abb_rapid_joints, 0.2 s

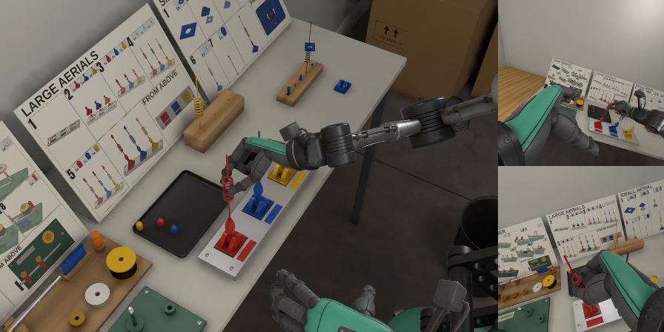R joints 46 17 -45 108 -4 -85 113, 604 -27 211, 57 50 -66, 65 -76 -1, 6, tips 15 31 124, 16 60 126, 7 45 64, -10 42 58, -22 41 53. L joints 9 40 37 137 85 -79 49, 408 246 371, 21 -80 -57, -98 -14 -17, 96, tips 15 12 123, 21 -106 124, 4 -106 125, -13 -107 122, -28 -104 102. Torso joints 237. Base. Camera 423 661 1081, 14 -64 -76, -98 -20 0
T_ROB_R: MoveAbsJ [46.2,17.4,-44.7,108.2,-4.2,-85.2,113.1], vmax, fine, tool0;
T_ROB_R: g_MoveTo 6.3;
T_ROB_R: Set_thumb [14.9,30.7,124.3];
T_ROB_R: Set_index [15.5,59.6,125.9];
T_ROB_R: Set_middle [6.8,44.5,64.4];
T_ROB_R: Set_ring [-10.1,42.2,58.0];
T_ROB_R: Set_little [-21.7,40.9,52.7];
T_ROB_L: MoveAbsJ [9.2,40.3,37.3,137.0,84.7,-79.4,49.0], vmax, fine, tool0;
T_ROB_L: g_MoveTo 96.0;
T_ROB_L: Set_thumb [15.0,12.0,123.1];
T_ROB_L: Set_index [21.1,-105.6,124.2];
T_ROB_L: Set_middle [4.0,-106.2,125.3];
T_ROB_L: Set_ring [-12.6,-106.9,121.5];
T_ROB_L: Set_little [-28.1,-104.4,102.2];
Set_torso [236.6];
Set_base [0.0,0.0,0.0];

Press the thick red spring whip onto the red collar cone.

T_ROB_R: MoveAbsJ [45.8,17.5,-44.9,108.2,-4.4,-84.8,113.3], vmax, fine, tool0;
T_ROB_R: g_MoveTo 0.0;
T_ROB_R: Set_thumb [16.4,42.3,120.8];
T_ROB_R: Set_index [17.0,48.6,121.8];
T_ROB_R: Set_middle [6.7,44.6,65.5];
T_ROB_R: Set_ring [-10.2,42.2,57.9];
T_ROB_R: Set_little [-21.4,40.9,52.8];
Set_base [0.0,-0.2,0.0];
